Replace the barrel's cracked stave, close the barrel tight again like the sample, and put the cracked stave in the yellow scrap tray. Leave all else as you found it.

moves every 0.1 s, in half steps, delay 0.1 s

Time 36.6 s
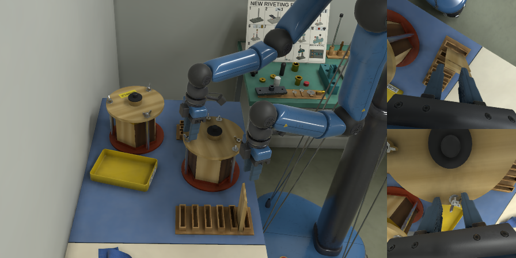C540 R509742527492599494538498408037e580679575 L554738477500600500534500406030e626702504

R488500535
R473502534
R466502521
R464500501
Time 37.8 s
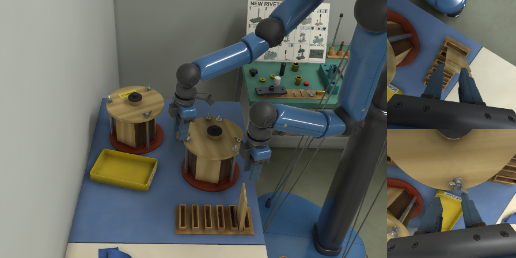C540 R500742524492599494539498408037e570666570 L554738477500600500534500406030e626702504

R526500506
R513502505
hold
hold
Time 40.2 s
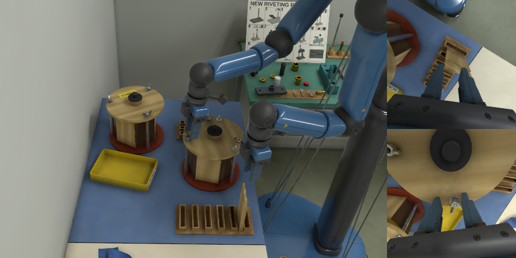C540 R510742527492599494539498408037e581679575 L554738477500600500534500406030e626702504

R483500534
R470500531
R464500515
R462498495
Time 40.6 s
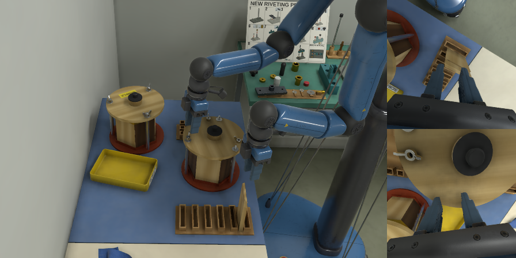C540 R508742534492599494539497408037e581681579 L554738477500600500534500406030e626702504

R455498478
R449498470
R469498466
R496498466
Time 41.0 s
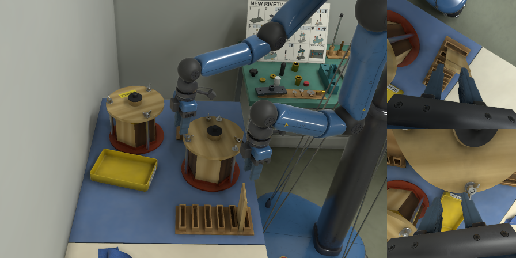C540 R498742531492600494539498408037e571669574 L555738478500600500534500406030e626702504

R517498466
R531498468
R537498486
R539500507
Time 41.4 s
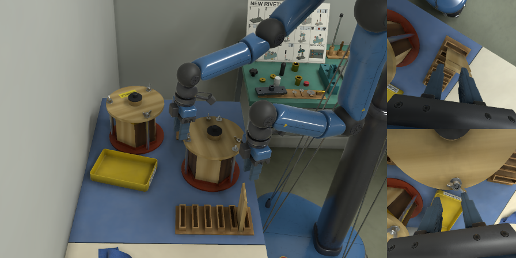C540 R500741523492599494539498408037e571667569 L554738477500600500534500406030e626702504

R547502521
R552502532
R533500536
R505500535
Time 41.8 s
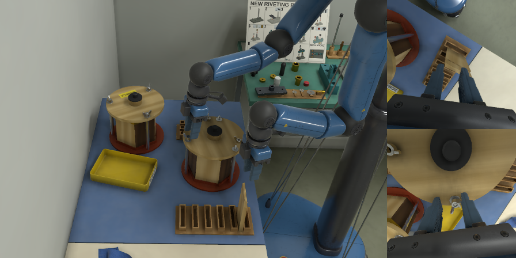C540 R510741527492599494539498408037e581679575 L554738477500600500534500406030e626702504

R484500536
R471500532
R464500515
R463498492
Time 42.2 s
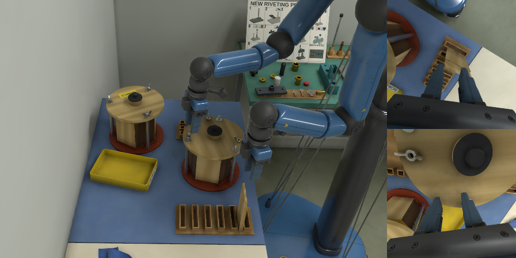C540 R508741534492599494539498408037e581681579 L554738477500600500534500406030e626702504

R455498478
R449498470
R469498466
R496498466
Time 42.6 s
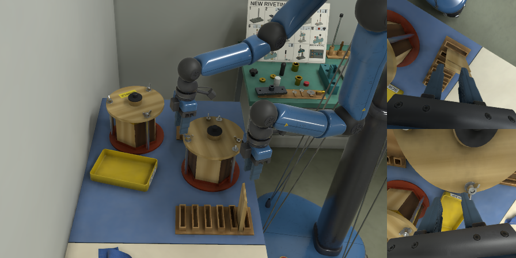C540 R498741531492600494539498408037e571670574 L555738478500600500534500406030e626702504

R517498466
R531498468
R537498486
R536500506
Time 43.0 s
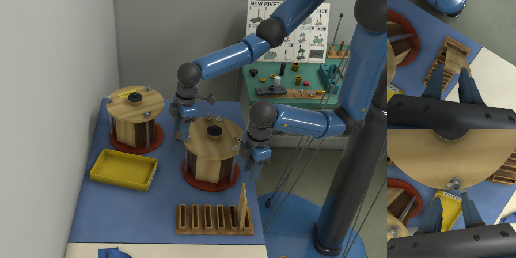C540 R500741523492599494539498408037e571667569 L554738477500600500534500406030e626702504

R530500515502500496500
R522502517504500492500
R507510503507500490500
R495516486509500489500
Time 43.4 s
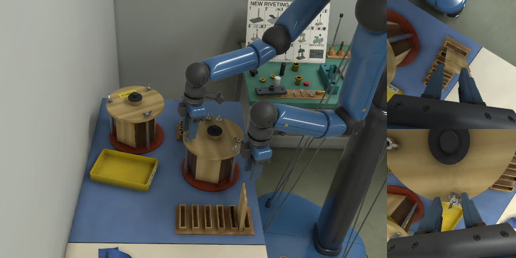C540 R507741526494600496538498408037e576674572 L555738477500600500534500406030e626702504

R494510485
hold
hold
R501498502499500498463
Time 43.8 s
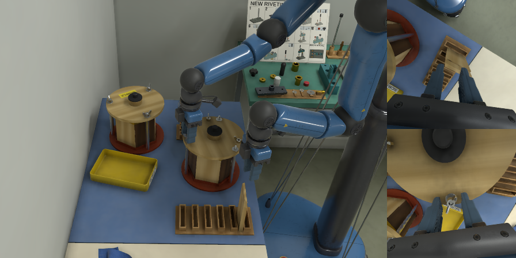C540 R506744523499600500538500408037e571665567 L554738477500600500534500406030e626702504

hold
hold
R500500500
hold
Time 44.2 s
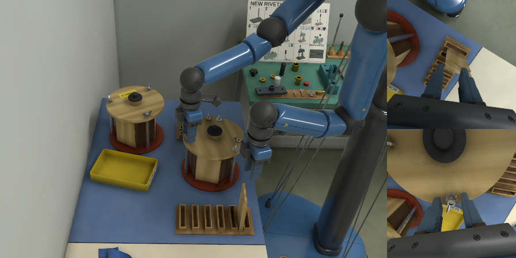C540 R506743524500600499538499408037e570664567 L554738478500600500534500406030e626702504

hold
hold
hold
hold
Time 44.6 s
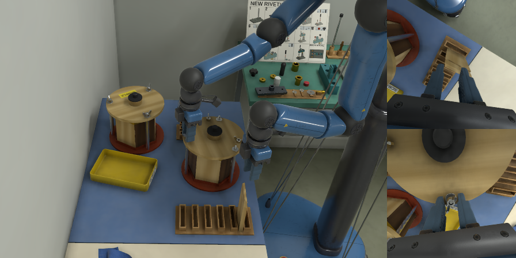C540 R506743524500600500538500408018e570664567 L554738477500600500534500406030e626702504

hold
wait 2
R500498500
R500496500
hold
